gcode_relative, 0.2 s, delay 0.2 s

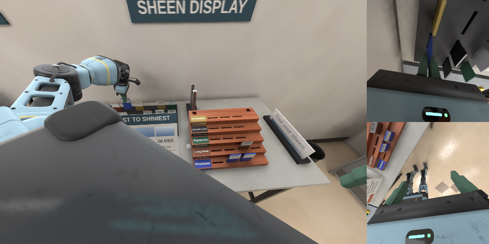R 317 -235 344, 0 0 -100, 1 -100 0, 110. L 404 707 108, -13 18 -98, -79 -61 0, 5. Base. Head 33 47. Camera 83 44 589, 57 37 -73, 55 -83 0

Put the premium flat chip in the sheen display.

T2 G91 G1 X-0.7 Y-30.8 Z43.8 A-0.1 B0.1 C0.2 S0.2
